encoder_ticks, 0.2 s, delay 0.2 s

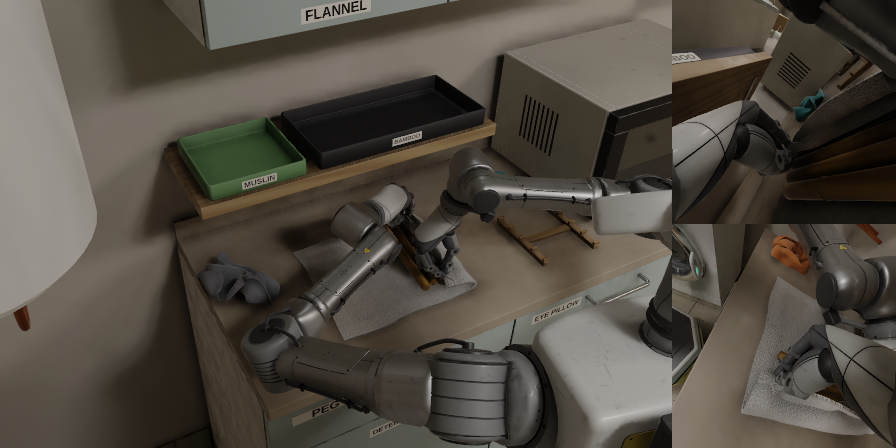R joints 75 27 -63 98 81 -80 -3, 592 60 47, -2 -32 -95, 6 95 -32, 0, tips 19 50 131, 24 58 135, 6 61 135, -12 56 131. L joints 48 43 -50 94 47 -23 3, 788 93 49, 52 -30 -80, -44 71 -55, 0, tips 18 -48 132, 25 -63 136, 7 -61 136, -11 -54 131. Torso joints 662. Base. Camera -419 521 996, 78 -18 -61, -23 -97 -1
2903,2351,1330,3163,2966,1139,2011,0,19,50,131,24,58,135,6,61,135,-12,56,131,2598,2538,1479,3121,2582,1786,2088,0,18,-48,132,25,-63,136,7,-61,136,-11,-54,131,662,0,0,2048

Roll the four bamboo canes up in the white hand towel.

2942,2299,1301,3117,2976,1096,2002,0,22,79,114,21,38,125,6,49,129,-12,56,132,2594,2568,1476,3134,2599,1780,2087,0,22,-79,114,21,-37,124,6,-49,130,-11,-55,131,662,0,0,2048
